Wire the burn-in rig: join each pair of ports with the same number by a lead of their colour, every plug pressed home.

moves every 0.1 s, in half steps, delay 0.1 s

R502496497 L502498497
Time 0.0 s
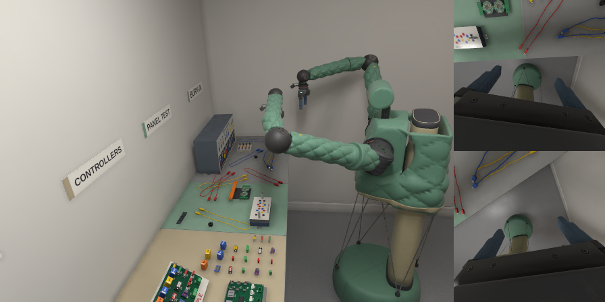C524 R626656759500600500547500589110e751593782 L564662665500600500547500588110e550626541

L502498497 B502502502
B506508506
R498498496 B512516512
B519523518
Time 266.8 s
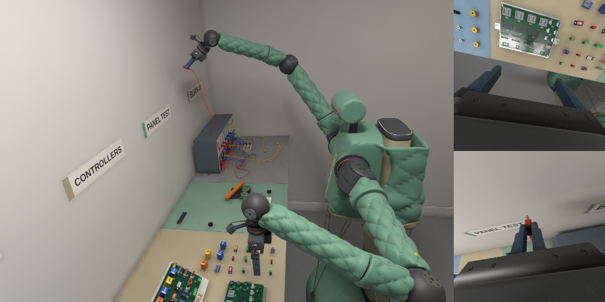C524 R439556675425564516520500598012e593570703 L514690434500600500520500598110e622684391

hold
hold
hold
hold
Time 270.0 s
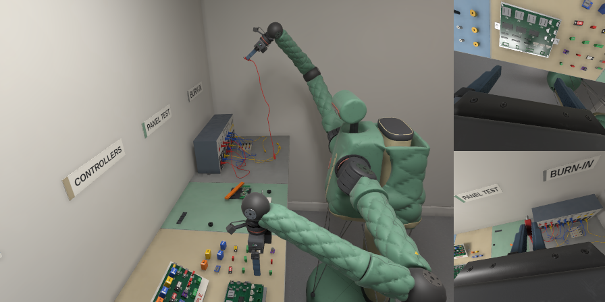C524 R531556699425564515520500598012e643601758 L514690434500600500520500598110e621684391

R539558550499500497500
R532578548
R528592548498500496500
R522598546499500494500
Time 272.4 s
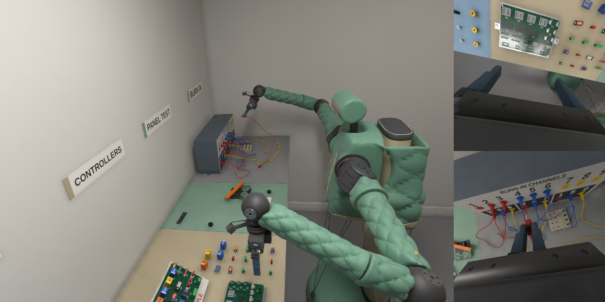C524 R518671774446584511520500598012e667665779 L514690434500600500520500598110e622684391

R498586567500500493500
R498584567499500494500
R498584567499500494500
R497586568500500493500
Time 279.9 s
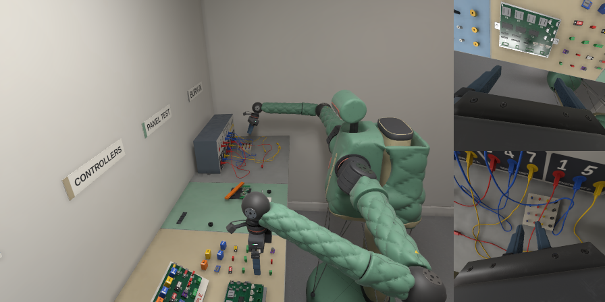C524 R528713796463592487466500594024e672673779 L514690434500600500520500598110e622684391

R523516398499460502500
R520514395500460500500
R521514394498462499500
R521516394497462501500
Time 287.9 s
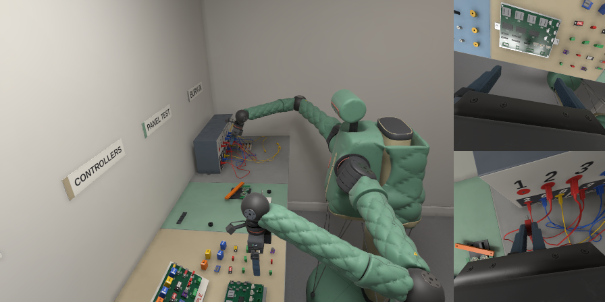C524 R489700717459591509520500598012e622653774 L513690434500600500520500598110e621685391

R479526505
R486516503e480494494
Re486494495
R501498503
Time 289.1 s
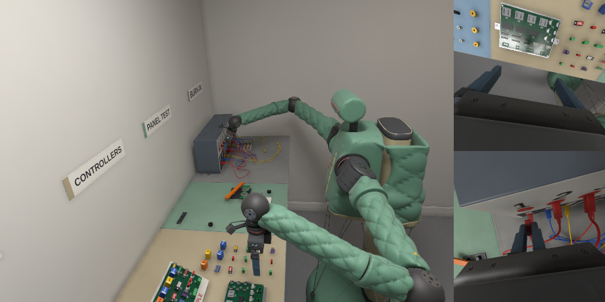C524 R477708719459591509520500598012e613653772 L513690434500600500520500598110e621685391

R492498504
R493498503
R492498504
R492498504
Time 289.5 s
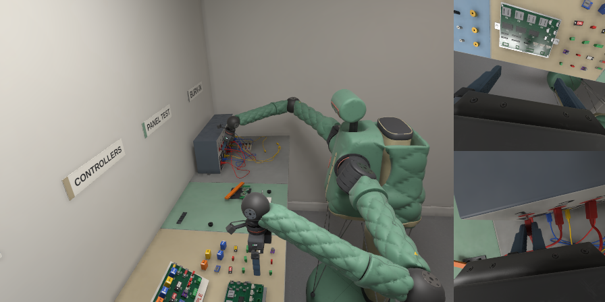C524 R475708720459591509520500598012e612653771 L514690434500600500520500598110e622685391

R495498504
hold
hold
R492500504502500504500
R485500504501500506500
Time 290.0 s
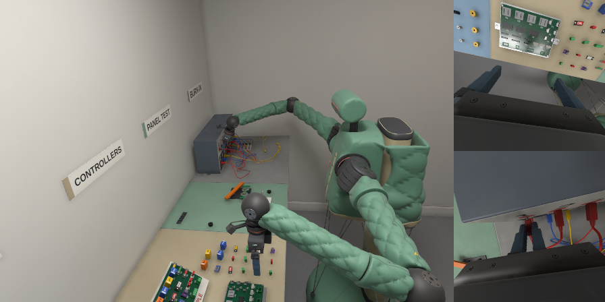C524 R475708720459591508520500598012e611653771 L514690434500600500520500598110e621685391

R481502507500500507500
R478502507502500508500e483500493
R484502506e487494494
hold
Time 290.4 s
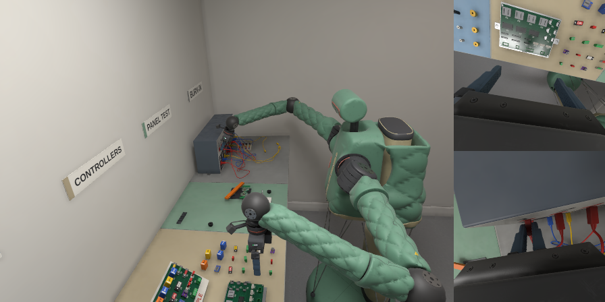C524 R473708720458590509520500598012e610653770 L514690434500600500520500598110e621685391

R495500504501500503500
R503498502500500500500
R506498502498500499500
R504498501
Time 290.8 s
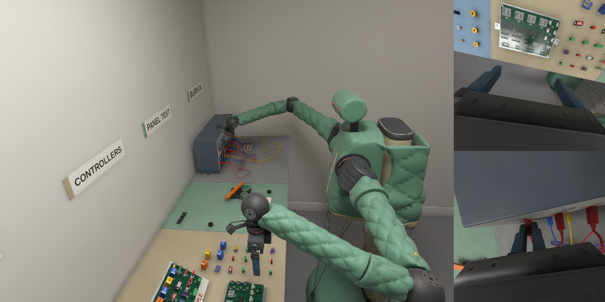C524 R473708720458590509520500598012e610652770 L513690434500600500520500598110e621685391

hold
hold
R503498499500500500512
hold
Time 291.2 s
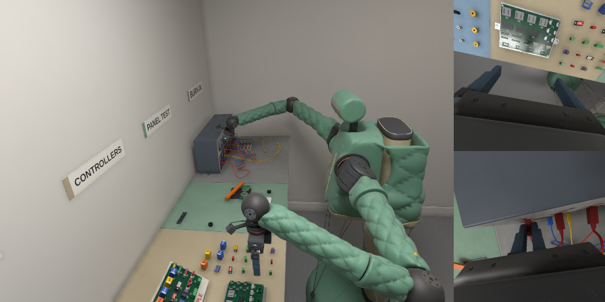C524 R473708720458590509520500598012e611653771 L514690434500600500520500598110e621685391

hold
hold
R503494502
R509484501
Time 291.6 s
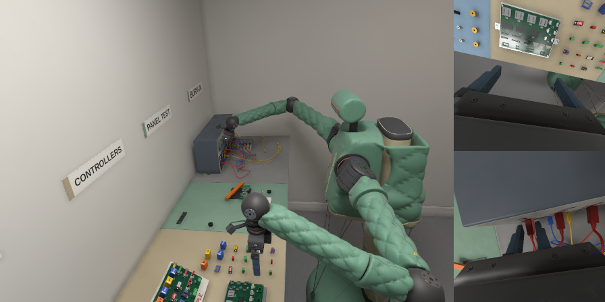C524 R474708720458590509520500598024e611652771 L514690434500600500520500598110e621685391

R517468500
R533454498500496500500
R551446496500488500500
R568452495500478500500e552498516
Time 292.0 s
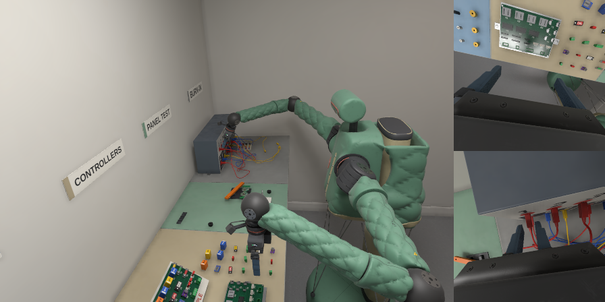C524 R480700719458590507516500599024e617652772 L513690434500600500520500598110e621685391

R582458497500470500500e563506518
R588468499500464500500e571514519
R588476499498462499500e573520518
R582486507498460499500e574522516
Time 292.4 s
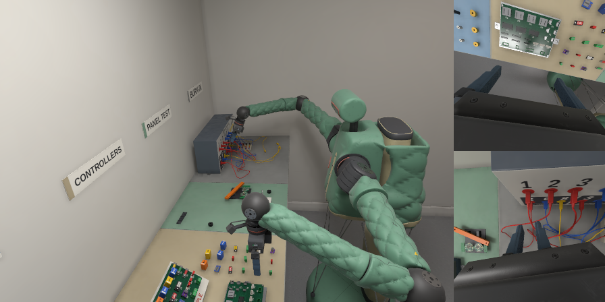C524 R497692718457590497492500600024e633654777 L514690434500600500520500598110e621685391

R575492517498462499500e570528514
R570502533500462500500e565534510
R564512545501462498500e568534510
R558518556500462500500e566530506
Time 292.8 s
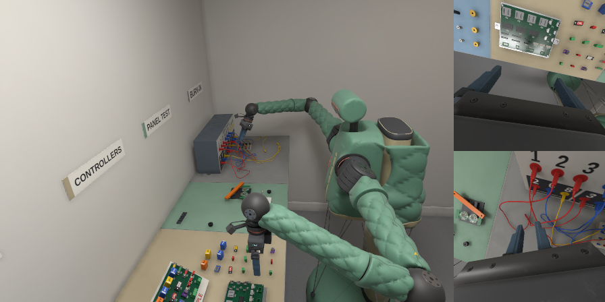C524 R512693724460590485464499593024e650661779 L514690434500600500520500598110e621685391

R555522561498462499500
R555526566498462499500
R555526566500462500500
R556526564500462500500
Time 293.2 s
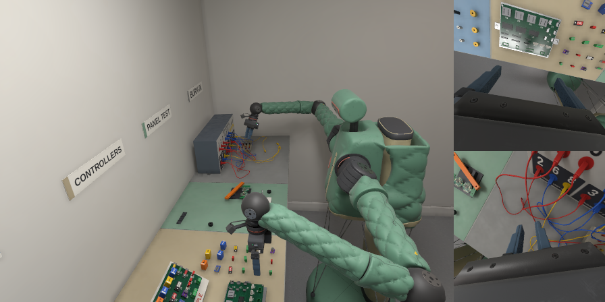C524 R524698737466590474440500580024e664668780 L514690434500600500520500598110e621685391

R556524564501462498500
R556526567501462498500
R556526567500462500500
R553526565500462500500
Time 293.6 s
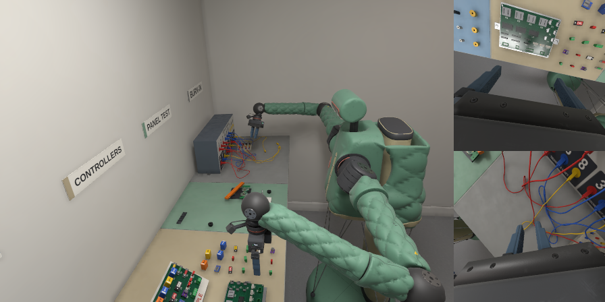C524 R535704751475590466420500560024e674672779 L514690434500600500520500598110e621685391

R550530565502462501500
R546534565502462501500
R545538566500462500500
R541540564501462498500
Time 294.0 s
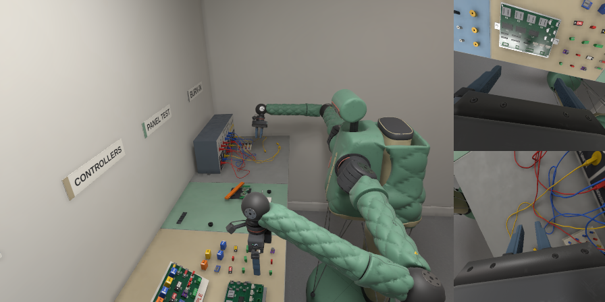C524 R545712765485590460406500535024e679674778 L514690434500600500520500598110e621685391

R538544565501462498500
R539546567500462500500
R537546563500464500500
R534552557502468501500
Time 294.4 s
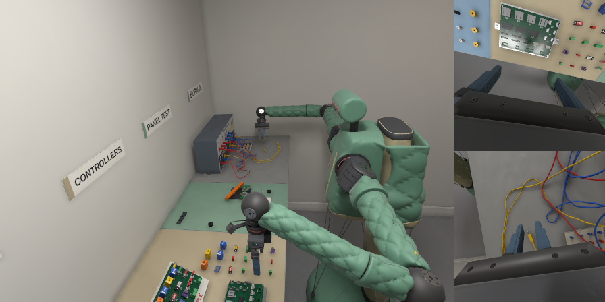C524 R553722779497590457400500508024e679675778 L514690434500600500520500598110e621685391

R526558547502472501500
R519558530501482498500
R510552514501492498500
R504538505
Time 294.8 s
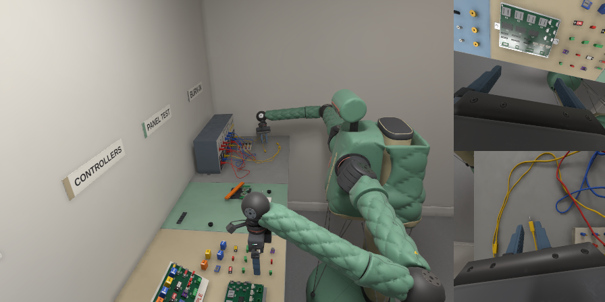C524 R557734787503590457400500494024e677675778 L514690434500600500520500598110e621685391

R503522499502500501500
R501506498
R501500498
hold
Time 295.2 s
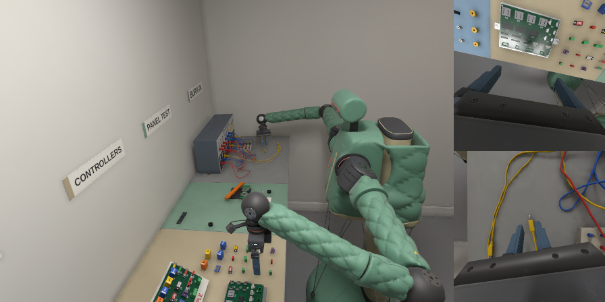C524 R557738787503590457400500494024e677675778 L514690434500600500520500598110e621685391

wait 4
R502494497
hold
R501496498
hold
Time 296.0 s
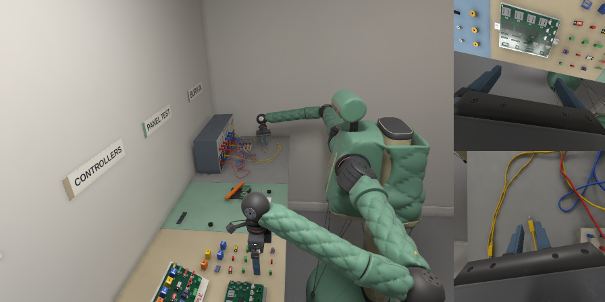C524 R557738786503591458400500494024e677675778 L514690434500600500520500598110e621685391

hold
R500510500500504500500
R500522500500506500500
R500530500500506500500
R503530499500506500500
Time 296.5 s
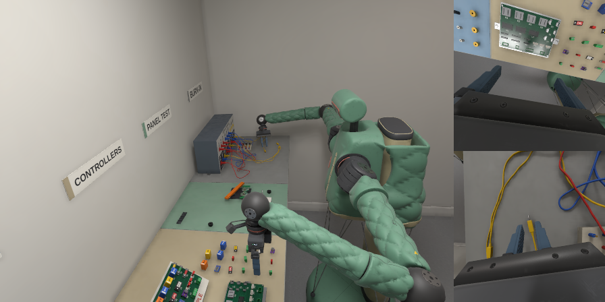C524 R556741787502590457400500497024e677675778 L514690434500600500520500598110e621685391

R503530499
R503524499
R501518498
R501510498
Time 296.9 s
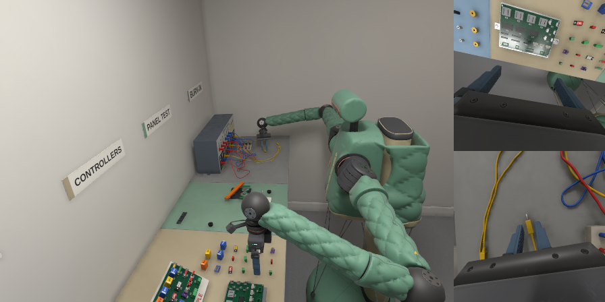C524 R556747787501590457400500499024e676676779 L514690434500600500520500598110e621685391

R501506498
hold
hold
R501496498500500500476
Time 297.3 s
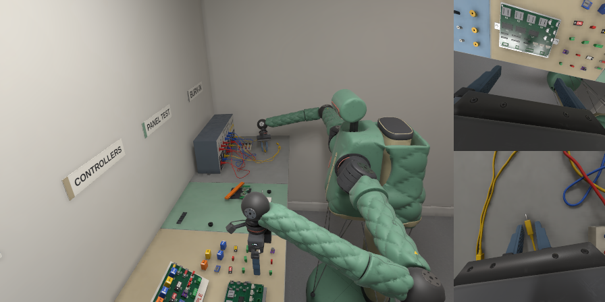C524 R556749787501590457400500499024e676676779 L514690434500600500520500598110e621685391

hold
hold
R502498501
hold
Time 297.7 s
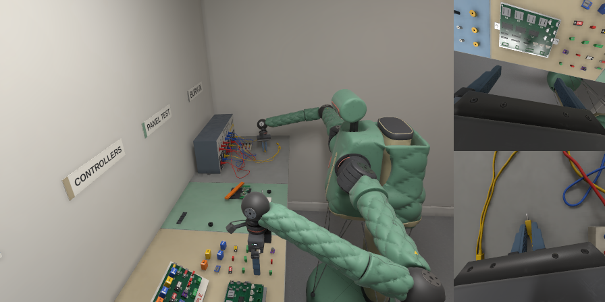C524 R556749787501590457400500499011e676676779 L514690434500600500520500598110e621685391

hold
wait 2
R501482498
R503462499
R501434503502504501500
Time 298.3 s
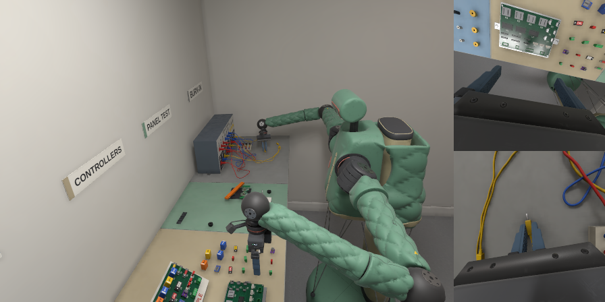C524 R556747787501590457400500499011e677675778 L514690434500600500520500598110e621685391

R500414507500508500500
R497406519500518500500
R493412532500528500500
R491428538500536500500
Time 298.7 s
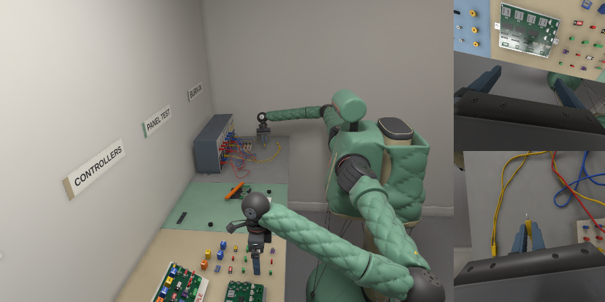C524 R556730790496591458400500508011e679675778 L514690434500600500520500598110e621685391

R491442542500538500500
R493450543500538500500
R493448543499540502500
R493450543499540502500
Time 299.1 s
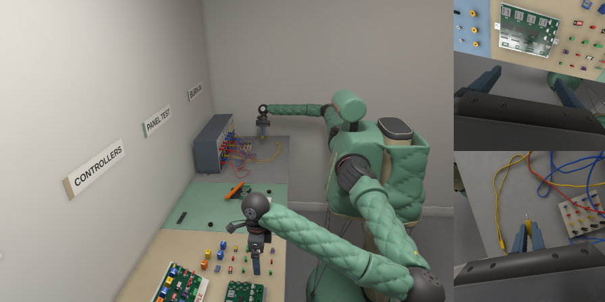C524 R554718799485591460406500535011e681674778 L514690434500600500520500598110e621685391

R493448543500540500500
R491450542500538500500
R491450542502538501500
R490452544502538501500
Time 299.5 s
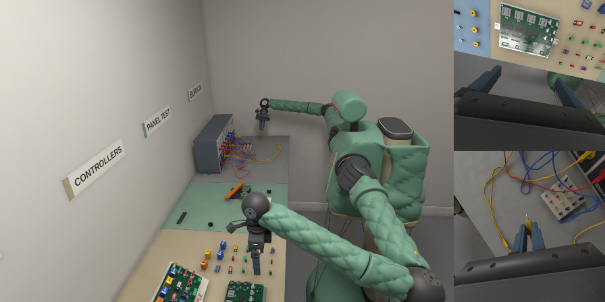C524 R551708808474590466421500561011e681674778 L514690434500600500520500598110e621685391

R487454544500538500500
R480458544500538500500
R474464545500538500500
R467472545502538501500
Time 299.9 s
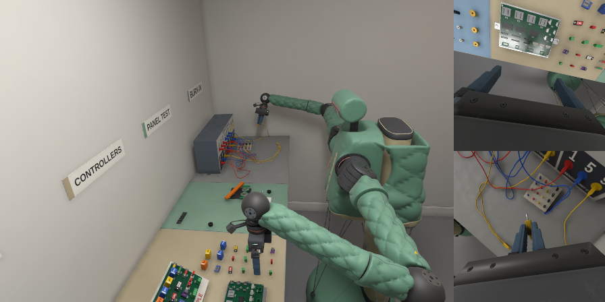C524 R548699818466590474441500580011e678672778 L514690434500600500520500598110e621685391

R461478546502540501500
R459480547500540500500
R457480546500538500500
R457482546503538499500
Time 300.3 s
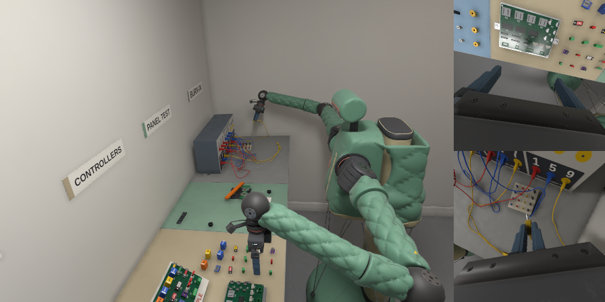C524 R539695829460590485466501594011e669671779 L514690434500600500520500598110e621685391

R456484543503538499500e452482504 Le493496500
R455490542502540501500e448478501
R452494535502540501500e451484501
R450510527502538501500
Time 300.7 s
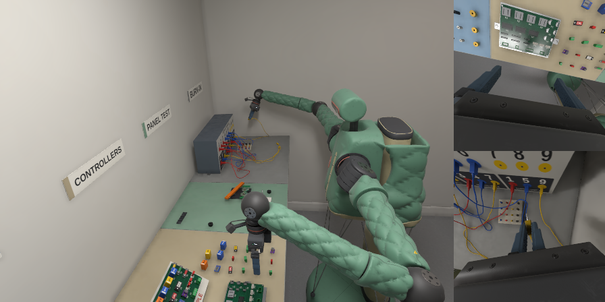C524 R530694838457590497494500600011e660668780 L514690434500600500520500598110e621685391

R448522520502536501500
R448534516500528500500
R451540512500518500500
R457540507502510501500
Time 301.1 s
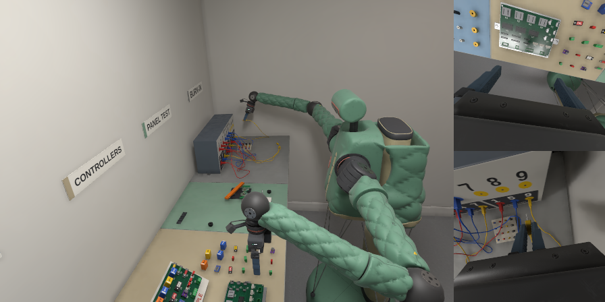C524 R518699843458591507517501599011e650667780 L514690434500600500520500598110e621685391

R468534505
R477524502500502500500
R486514503
R494504501
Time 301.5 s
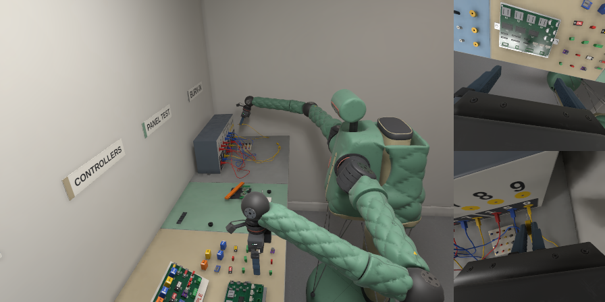C524 R511707844458590509521500598011e645668780 L514690434500600500520500598110e621686391

hold
R502496497
hold
hold
R501496498
